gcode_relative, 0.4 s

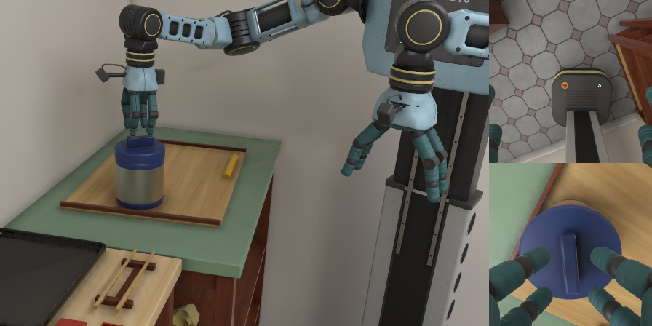R 401 -518 1050, 1 -1 -100, -50 -86 0, 30, tips 19 -23 131, 19 23 131, -19 23 131, -19 -23 132. L 473 84 1132, 0 0 -100, 0 -100 0, 112, tips 19 66 131, 19 -66 131, -19 -66 131, -19 66 131. Base. Camera 1236 332 1435, -77 -52 -36, -58 81 7

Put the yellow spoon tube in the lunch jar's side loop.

T1 G91 G1 X-88.2 Y0.2 Z-0.2 A0.2 B0.2 C10.1 S30.0
T2 G91 G1 X-0.1 Y-0.3 Z0.1
